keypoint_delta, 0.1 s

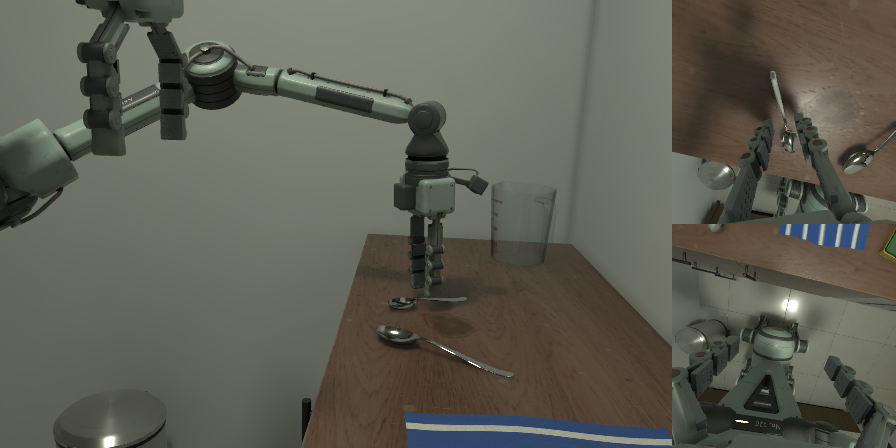R -166 59 527, 0 100 0, -13 0 -99, 116. L 143 294 875, 4 100 1, 35 0 -94, 32. Camera 1136, 0 23 97, 100 -2 0

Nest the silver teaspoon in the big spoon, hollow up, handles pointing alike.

R500500500 L501501498500501499496499507
